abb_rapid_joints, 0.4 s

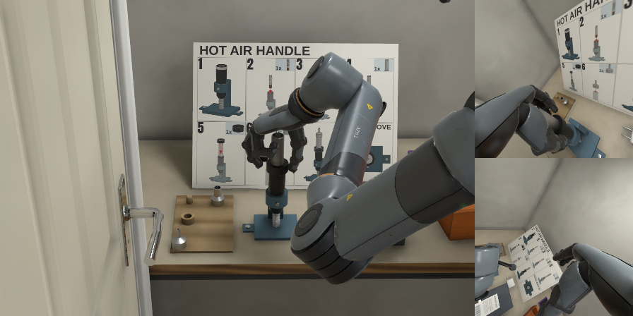R joints 91 59 -53 107 -105 95 -115, 504 -38 476, 0 0 -100, 100 0 0, 96, tips 17 -13 122, 29 106 123, 6 107 125, -18 107 121. L joints 29 30 -41 100 7 -92 78, 608 163 152, 0 -2 -100, -86 -52 1, 45, tips 17 -16 124, 26 -77 124, 6 -78 125, -13 -40 67. Torso joints 765. Camera -388 891 909, 72 -46 -52, -54 -84 -1
T_ROB_R: MoveAbsJ [91.5,58.9,-53.4,106.6,-105.3,95.3,-115.2], vmax, fine, tool0;
T_ROB_R: g_MoveTo 96.0;
T_ROB_R: Set_thumb [16.9,-12.7,121.9];
T_ROB_R: Set_index [29.1,106.0,123.5];
T_ROB_R: Set_middle [5.6,107.0,124.6];
T_ROB_R: Set_ring [-18.0,106.8,121.1];
T_ROB_L: MoveAbsJ [29.5,30.1,-41.2,99.6,6.7,-91.6,77.6], vmax, fine, tool0;
T_ROB_L: g_MoveTo 45.2;
T_ROB_L: Set_thumb [16.9,-16.0,123.7];
T_ROB_L: Set_index [26.3,-77.4,124.3];
T_ROB_L: Set_middle [5.6,-78.2,125.1];
T_ROB_L: Set_ring [-13.1,-40.3,66.6];
Set_torso [764.8];

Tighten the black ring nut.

T_ROB_R: MoveAbsJ [91.5,58.8,-53.4,106.6,-105.3,95.3,-115.1], vmax, fine, tool0;
T_ROB_L: MoveAbsJ [34.6,19.8,-40.1,88.0,0.8,-107.7,97.2], vmax, fine, tool0;
T_ROB_L: g_MoveTo 45.6;
T_ROB_L: Set_thumb [17.0,-15.2,123.7];
T_ROB_L: Set_index [26.4,-77.4,124.3];
T_ROB_L: Set_ring [-13.4,-40.8,66.3];
